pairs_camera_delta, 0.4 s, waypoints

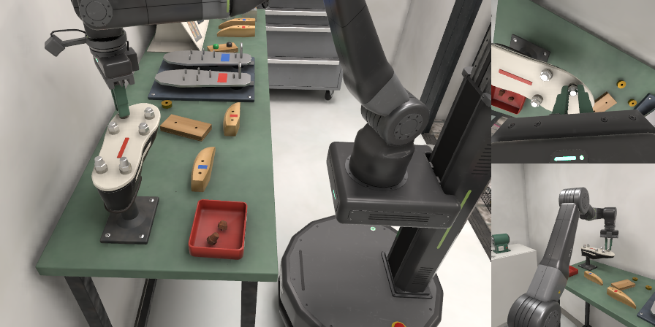R -249 -114 775, -2 76 65, -49 -57 66, 16. Base. Camera 595, 2 -76 -65

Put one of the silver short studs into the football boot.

position x=-1 y=+1 z=+2 rotation rx=+0.0 ry=+0.1 rz=+0.1 grip=+11 | base forward=+0 left=+0 turn_left=+0.0
